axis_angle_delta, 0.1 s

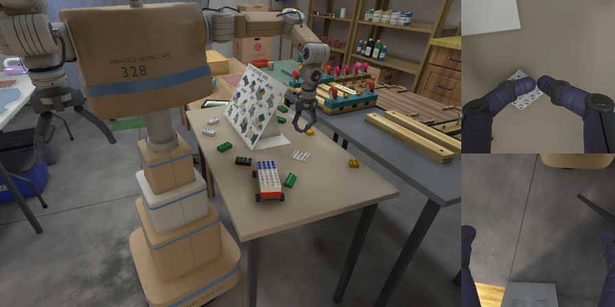R 319 -259 307, 0 0 -100, 0 100 0, 126, tips 0 -74 146, 0 74 147. L 245 532 87, 1 -1 -100, 29 96 0, 1, tips 0 7 142, 0 -10 142. Base. Camera 934 -205 604, -73 41 -54, 50 86 -3

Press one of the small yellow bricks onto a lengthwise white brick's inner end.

right position: 0.0 0.0 0.0
left position: -2.5 4.2 -0.7; rotation: 0.75 0.67 -0.01 0.5; gripper: 0.0; thumb: 0.0 0.2 0.1; index: 0.0 0.3 0.0
base: 0.0 0.0 0.0
